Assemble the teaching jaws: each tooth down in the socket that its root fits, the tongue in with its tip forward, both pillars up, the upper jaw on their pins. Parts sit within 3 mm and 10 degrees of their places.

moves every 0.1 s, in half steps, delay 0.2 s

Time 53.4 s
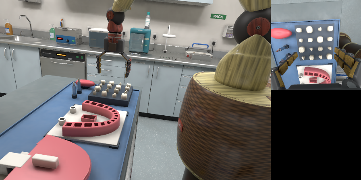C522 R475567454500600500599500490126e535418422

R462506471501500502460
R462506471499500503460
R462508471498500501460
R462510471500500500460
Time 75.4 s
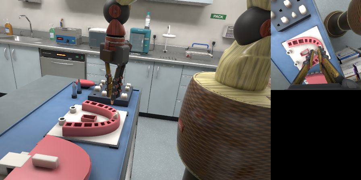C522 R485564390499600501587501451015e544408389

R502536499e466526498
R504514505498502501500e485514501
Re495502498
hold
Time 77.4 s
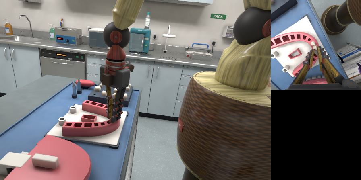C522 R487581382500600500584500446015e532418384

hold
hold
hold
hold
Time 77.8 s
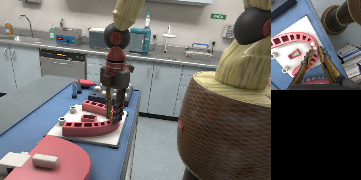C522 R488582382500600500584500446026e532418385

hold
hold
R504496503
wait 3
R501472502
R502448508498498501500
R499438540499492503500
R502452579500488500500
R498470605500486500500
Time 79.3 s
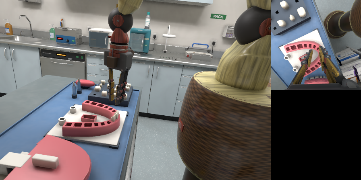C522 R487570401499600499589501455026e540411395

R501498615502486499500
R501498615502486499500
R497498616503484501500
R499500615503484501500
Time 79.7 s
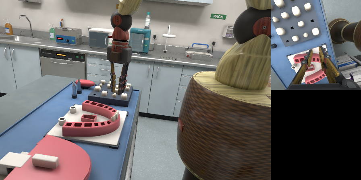C522 R487570426500600499594500466026e540413410

R498498614503484501500
R498498614503486501500
R498498614503486501500
R499504611502484499500
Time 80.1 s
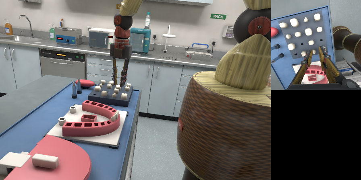C522 R486570450499600499597501476026e540417423

R499512606504484498500
R498526580504488500500
R499536549503492501500
R500524520
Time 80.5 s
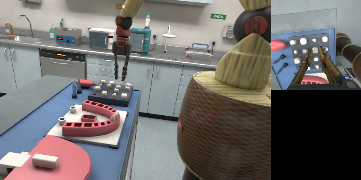C522 R486572472500600499599500487026e538423434

R503508505
hold
hold
hold
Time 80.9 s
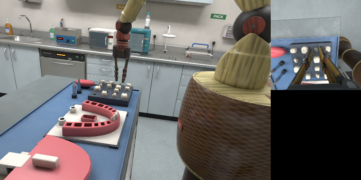C522 R486577477500600499599500489026e537426437

hold
R501498497
R500496496
hold
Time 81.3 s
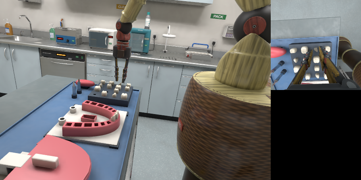C522 R486577477499600500599500489026e537426437

R501496497
hold
hold
R504508498
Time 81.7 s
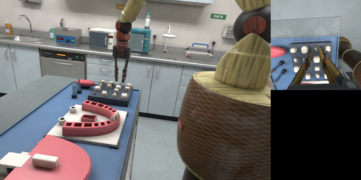C522 R485577477499600500599501489026e537426436

R504520500
R504530500
R502528499500498500474
R503520496
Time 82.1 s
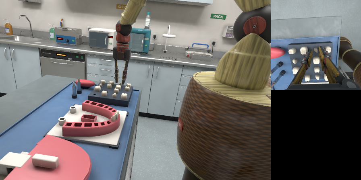C522 R486581477499600500599500489026e535428438

R501508497501500502500
R502500499
hold
hold
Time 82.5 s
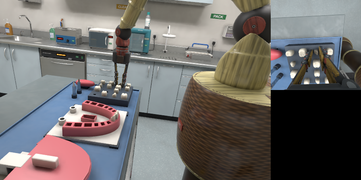C522 R486585477499600500599501490020e534430439

hold
hold
hold
hold
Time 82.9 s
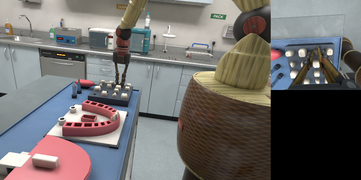C522 R486585477499600500599501490016e534430439

hold
R503494496
hold
hold
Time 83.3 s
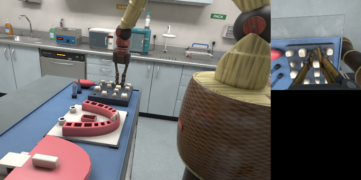C522 R486584477499600500599501490016e534430439

hold
R504472498
R503444496
R501414488500494500500
R504406471499488498500
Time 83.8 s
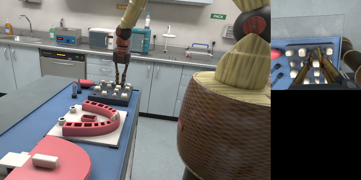C522 R486581477499600500599501490016e536427437

R505418440500486500500
R506446409499484498500
R505474389499484498500
R505490385499484498500
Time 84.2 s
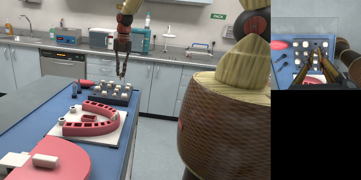C522 R486566471499600500600501496016e542418430

R507500384498482501500
R508498386498482501500
R508496386498484501500
R509498383497484499500
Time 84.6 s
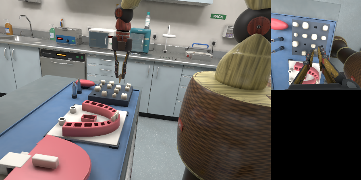C522 R487563446499600501600501510016e544411415

R506498382497484499500
R505498383498482501500
R505498385498482501500
R508502386497484499500
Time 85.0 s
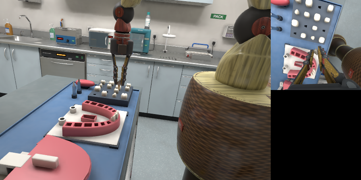C522 R488563423500600501598500520016e545408403

R508514390497484499500
R507530402497484499500
R504544438
R502548475496496502500
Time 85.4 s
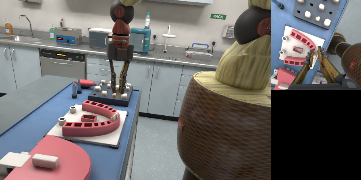C522 R489565400500600501595500532016e544409393

R504534498496498502500
hold
R504498503
hold
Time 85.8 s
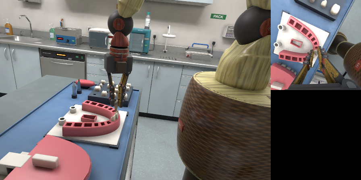C522 R489573394500600500593500536016e539412392

hold
hold
R499500503
hold
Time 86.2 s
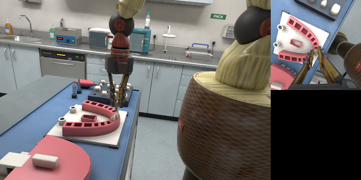C522 R489573394499600500593501536016e539413392

hold
hold
R504502503
R504510505
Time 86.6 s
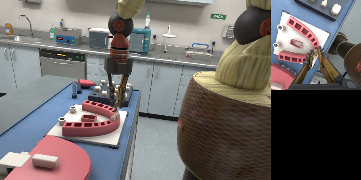C522 R488574394499600500593501536016e539413392

R504520505
R504526503
R503526501
R502522499500500500510
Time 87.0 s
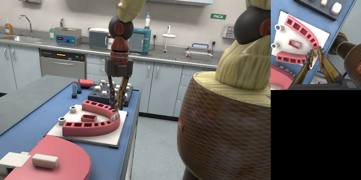C522 R489577395500600500593500536016e537414392

R501512502
R503506501
R503502501
R503500501
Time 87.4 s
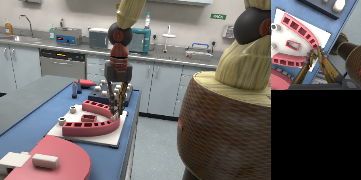C522 R489581395500600500593500536018e534418392

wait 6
R503496501
hold
R504496503
hold
hold
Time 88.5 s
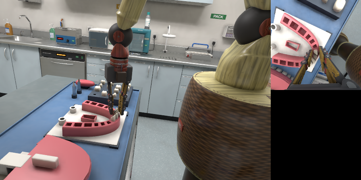C522 R489582395500600500593500536026e533418392

R503474501
R501452506500502500500
R495442536501512502500
R491450570500522500503
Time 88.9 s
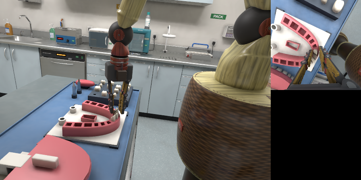C522 R489577395500600500594500535026e537415392

R488468596500528500500
R483486605500530500500
R482498608500530500500
R482500608502530499500
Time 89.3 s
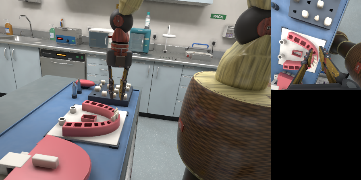C522 R487570412499600500598501518029e540412401

R484504607502530499500
R486512602502528499500
R492526577502524499500
R495534546503518501500
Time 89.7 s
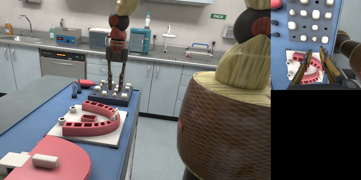C522 R483572434500600499600500498029e537416413

R500526518
hold
hold
hold
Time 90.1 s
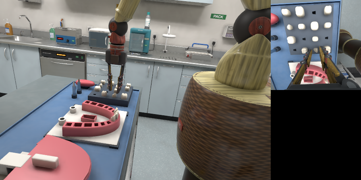C522 R482577440499600500599501490029e534420417

R502498499500500500500
hold
R499504498
R498516496
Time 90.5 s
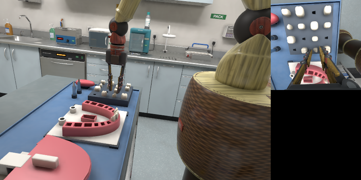C522 R482577440499600500599501490029e534420417

R499526494
R500530496
R502524499500500500471
R504516498
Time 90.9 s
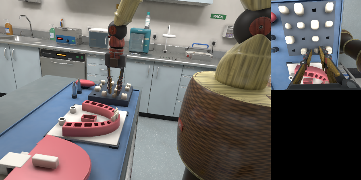C522 R481582439500600500599500490029e531423418

R502506499
hold
hold
hold
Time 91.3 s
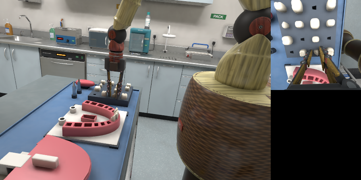C522 R481585440500600500599500490023e530425418

hold
hold
hold
hold
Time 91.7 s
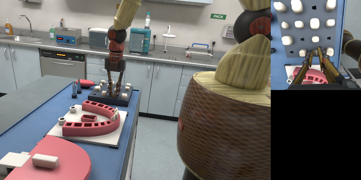C522 R481585440500600500599500490019e530425418

hold
R503496496
hold
hold
R501496497
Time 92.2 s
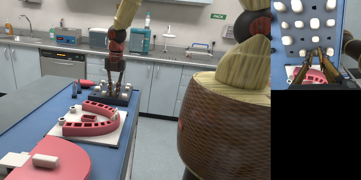C522 R481585439500600500599500490019e530425418

hold
R501492497
R501474497
R503450496
R502426495501490502500
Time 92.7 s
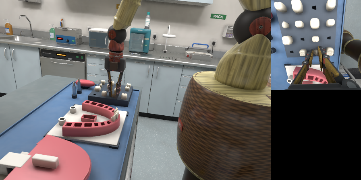C522 R481583439500600500599500490019e530424418

R504414489500480500500
R506420471500470500500
R507436450499466498500
R511460429499462498500
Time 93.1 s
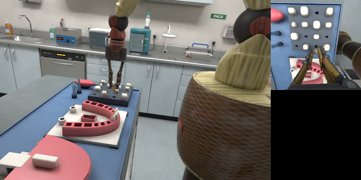C522 R482570438499600500600501499019e537416415

R510476418499462498500
R512490413500462500500
R513496414500462500500
R513498414498460501500
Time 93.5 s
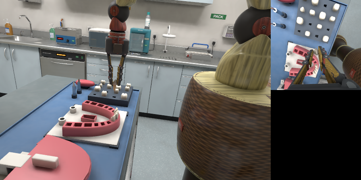C522 R484562421499600501596500528019e544409404

R514504416497460499500
R512516422497462499500
R512532432497464499500
R506544457498476501500
